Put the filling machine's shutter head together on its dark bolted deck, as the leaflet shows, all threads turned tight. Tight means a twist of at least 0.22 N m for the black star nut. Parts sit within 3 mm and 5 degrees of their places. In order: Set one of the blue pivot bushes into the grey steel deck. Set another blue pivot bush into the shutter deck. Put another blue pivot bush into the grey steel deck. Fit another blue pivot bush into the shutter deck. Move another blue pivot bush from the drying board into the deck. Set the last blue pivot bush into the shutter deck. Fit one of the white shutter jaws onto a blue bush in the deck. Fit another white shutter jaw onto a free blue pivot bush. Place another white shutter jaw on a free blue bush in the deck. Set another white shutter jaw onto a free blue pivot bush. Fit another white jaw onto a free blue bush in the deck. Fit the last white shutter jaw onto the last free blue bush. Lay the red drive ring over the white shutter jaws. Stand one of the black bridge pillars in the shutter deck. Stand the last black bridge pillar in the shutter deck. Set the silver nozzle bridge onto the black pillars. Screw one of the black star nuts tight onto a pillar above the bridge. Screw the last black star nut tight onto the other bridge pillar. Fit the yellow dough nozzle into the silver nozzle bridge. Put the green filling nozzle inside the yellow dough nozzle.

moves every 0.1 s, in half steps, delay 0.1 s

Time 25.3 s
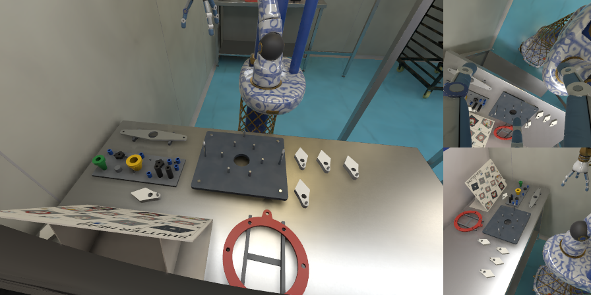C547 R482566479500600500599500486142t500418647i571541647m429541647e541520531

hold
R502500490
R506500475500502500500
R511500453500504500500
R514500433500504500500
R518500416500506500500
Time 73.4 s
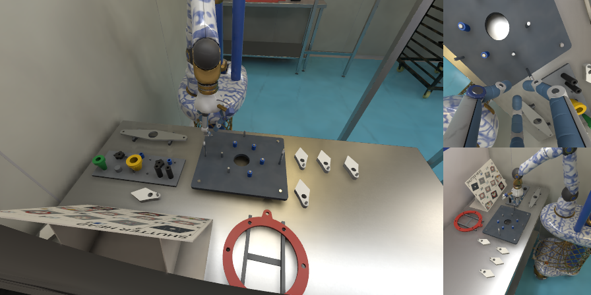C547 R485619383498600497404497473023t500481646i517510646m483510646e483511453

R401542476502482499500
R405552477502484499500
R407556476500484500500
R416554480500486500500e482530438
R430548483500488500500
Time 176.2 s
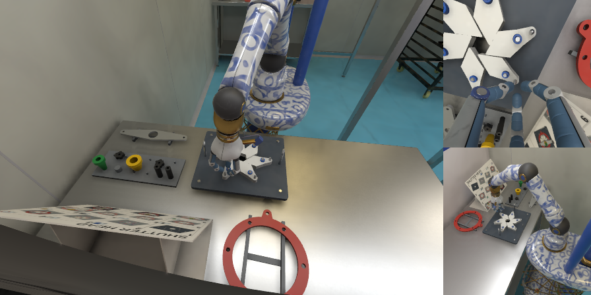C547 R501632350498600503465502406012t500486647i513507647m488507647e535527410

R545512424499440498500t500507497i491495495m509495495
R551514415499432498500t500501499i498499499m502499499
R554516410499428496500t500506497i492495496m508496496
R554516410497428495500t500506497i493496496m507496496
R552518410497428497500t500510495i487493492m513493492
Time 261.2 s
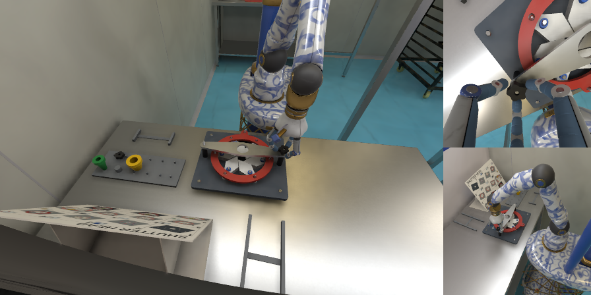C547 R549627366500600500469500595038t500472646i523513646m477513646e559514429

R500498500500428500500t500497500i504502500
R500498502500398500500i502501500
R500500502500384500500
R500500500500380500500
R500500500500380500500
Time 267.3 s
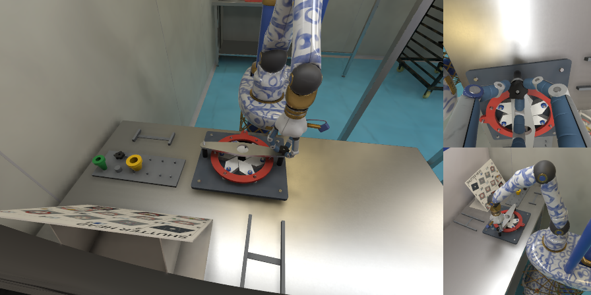C547 R549627366500600500425500434026t500479645i520508645m485514645e552514430

R498498501500526500500i473496487m515477487
R498498501500524500500
R498498501500524500500i474498487m514474486
R500500500500500500500
Ri473500487m513472486
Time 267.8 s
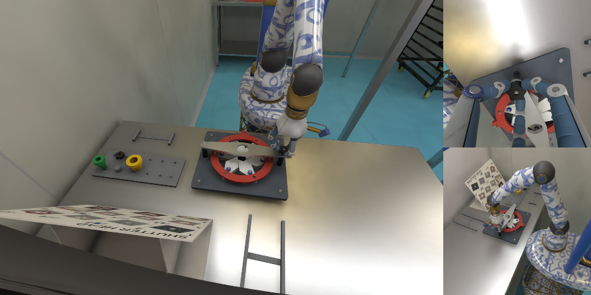C547 R549627366500600500412499452025t500479645i519506644m486516645e553514429

hold
Rt501519491i474500488m513471486
hold
Rt501518491i476498488m514472485
R499498504t500509496i489498495m508486494
Rt500500499i500499500m501500500
R500498502t500499500i501501500m499500500
R500498502t500499500m498500500
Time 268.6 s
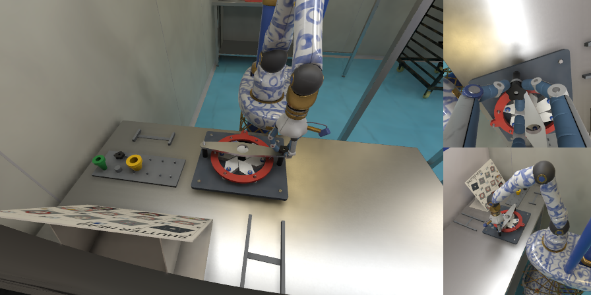C547 R549627366500600500415500448027t500477646i519507645m485516645e553514429

Rt500499500i500502500m497500500
R500498500t500497500i501502500m497501500
R500488500t500494500i505506500m493501500
R498472500t500495501i506507501m493500501
R479462503500496500500i505505501m494499501
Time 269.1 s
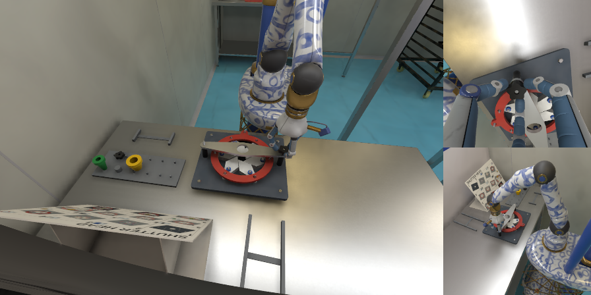C547 R549626366500600500414500448035t500473646i522510645m480517645e553513430

R451460507500488500500t500498501m496499501
R420464508500480500500t500499500
R395470510500476500500
R397478510500478500500
R418486509500482500500
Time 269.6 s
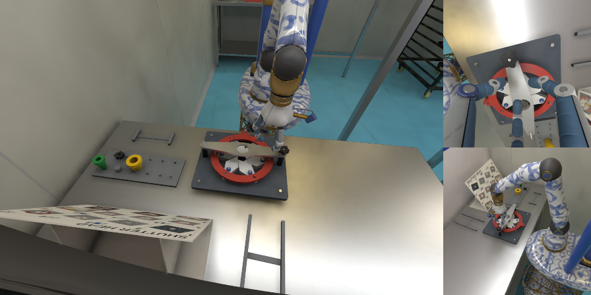C547 R534617368500600499421500438045t500469647i527515646m474516647e549512436

R451492507501488502500
R479496503501494502500
hold
hold
hold
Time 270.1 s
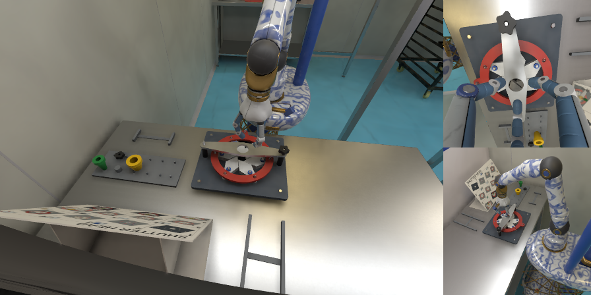C547 R522615369500600500428500431045t500469646i527515646m474516647e546512436

hold
B500499500
B500493500
R500500500 B500482500
B500470501
B500460501
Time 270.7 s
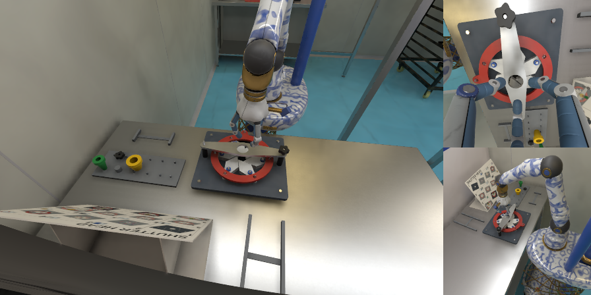C547 R518615370499600500428499431045t500469646i527515646m474516647e543512436

B500453501
B500449501
B500448501
B500451500
B500456500
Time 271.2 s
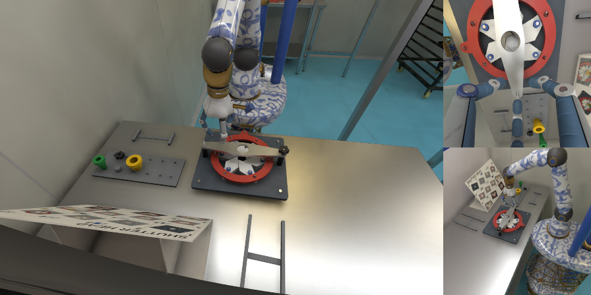C547 R493615374500600500428500431045t500469646i527515646m474516647e520512440

B500465501
B500475501
B500488500
hold
hold
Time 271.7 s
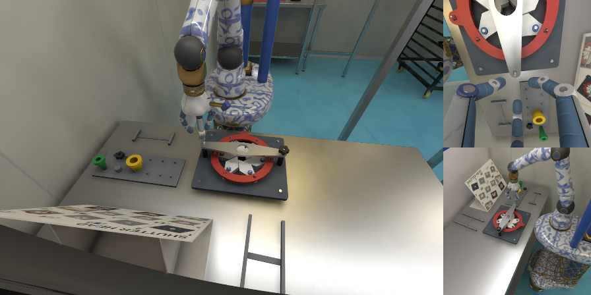C547 R479615377500600500428500431045t500469646i527515646m474516647e504512443

hold
hold
hold
hold
R483504502500496500500
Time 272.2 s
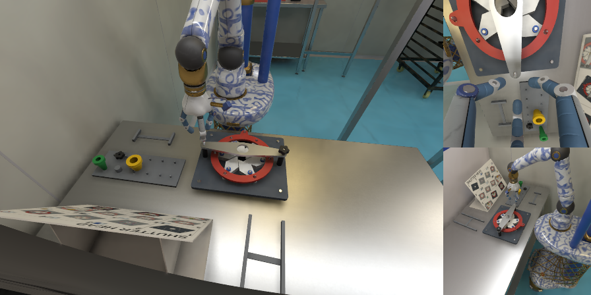C547 R480615377500600500428500431045t500469646i527515646m474516647e504512443

R464508504500492500500
R445514506500488500500
R429518506500484500500
R408522507500478500500
R393526510500474500500
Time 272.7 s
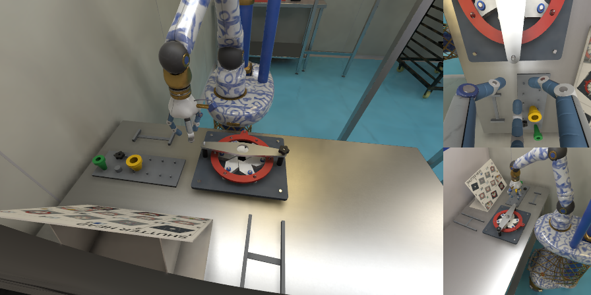C547 R467618378500600500436500423045t500469646i527515646m474516647e500513440

R389528511500474500500
R389528511500474502500
R389528511498474501500
R389528511498474501500
R389528511500474500500
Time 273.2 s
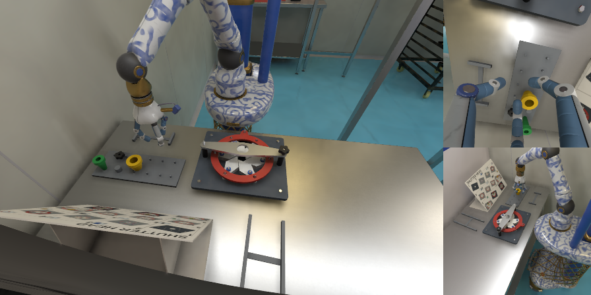C547 R438625381500600500456500410045t500469646i527515646m474516647e487519432

R389528509500472502500
R389528511500472502500
R390528511500474502500
R404528508500478502500
R421528506498482501500
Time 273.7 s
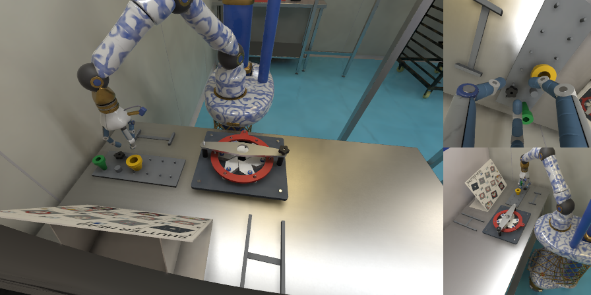C547 R409633384501600501478501402045t500469646i527515646m474516647e468531427

R450528504498488501500
R473530502500494502500
R490524500
R498514500
hold
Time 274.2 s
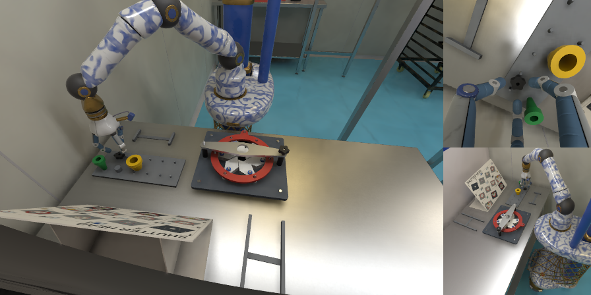C547 R399640385500600500486500401045t500469646i527515646m474516647e459540425

R500502500
hold
R500500500
R500500500
R495504497500504500500
R491512494500508500500
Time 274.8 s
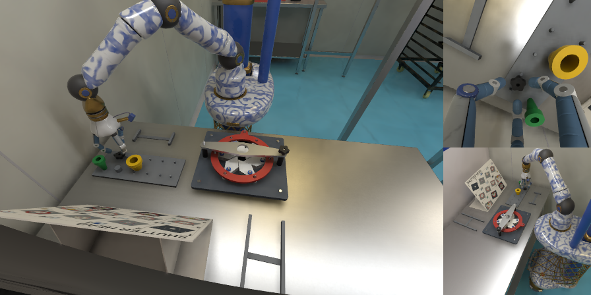C547 R399640385500600500486500401045t500469646i527515646m474516647e459540425

R493524494
R497530497
R500532500500502500500
R500526500
R500520500
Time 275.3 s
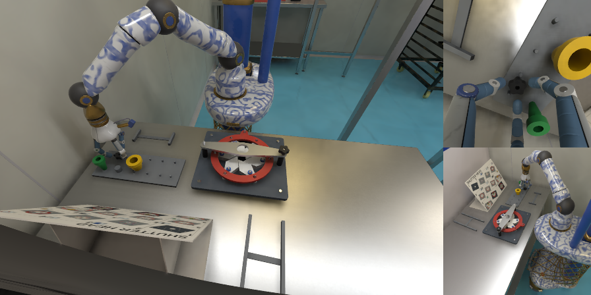C547 R398647384500600500482500402045t500469646i527515646m474516647e456544423

R500512500
hold
hold
hold
Rt500505500i496498501m504497500
Rt500511500i491496501m509494500
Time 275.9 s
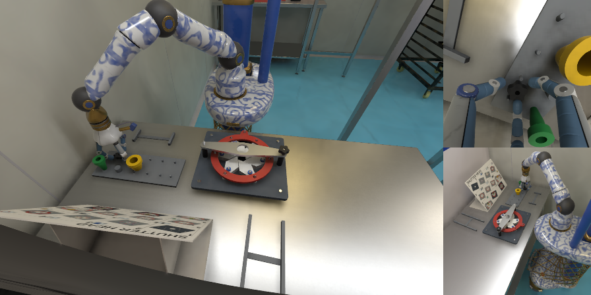C547 R398650384500600500482500402045t500469646i527515646m474516647e456546423

Rt500508500i493496500m507495500
Rt500504499i495497498m505497498
Rt500506497i491495495m510494495
Rt500511495i487493493m514492493
R500492500t500510496i488493495
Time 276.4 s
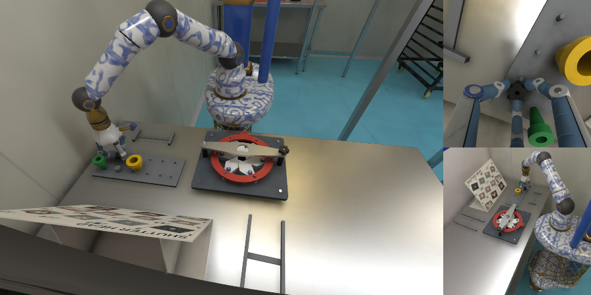C547 R398649384500600500482500402028t500478646i519511646m481511646e456546423

R500476500
R511456498500490500500i488494495
R529444499500472500500m512492494
R554440496500450500500
R578442494500428500500
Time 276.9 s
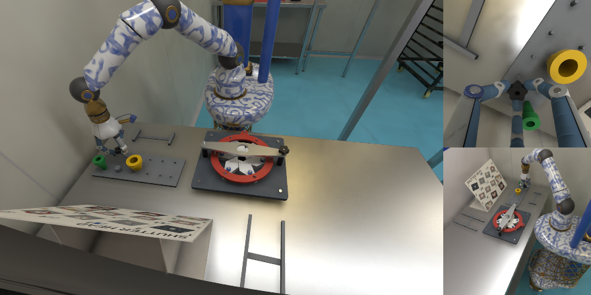C547 R401640383500600500495500400028t500478646i519511646m481511646e459541425

R592450493500414500500
R596462494500410498500
R596470494500410498500
R596476492500410498500
R596476494500408498500
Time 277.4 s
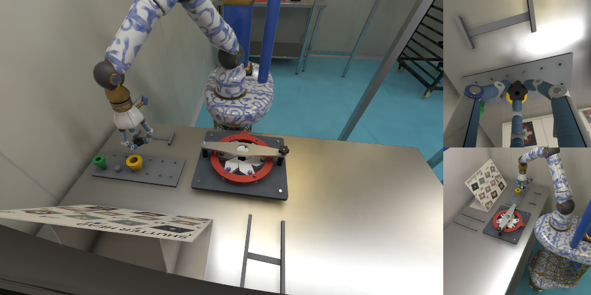C547 R425629382499600500567500425028t500478646i519511646m481511646e471526433

R596476494500410498500
R594476494500410498500
R594478494500410500500
R594478494498410500500
R596476494499410498500
